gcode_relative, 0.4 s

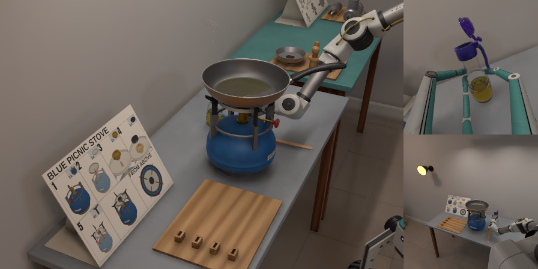R 809 -463 95, 80 -58 -17, -44 -36 -82, 36, tips 0 -19 199, 27 29 202, -12 -9 194. Base. Camera 1377 1233 1089, -25 -81 -53, -96 28 1

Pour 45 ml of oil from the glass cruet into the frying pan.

G91 G1 X1.9 Y3.2 Z-0.9 A2.1 B-1.8 C-0.5 S22.1
M100 (thumb) -0.5 -1.3 0.9
M100 (index) 9.9 9.9 3.8
M100 (middle) -0.4 -6.4 -0.9
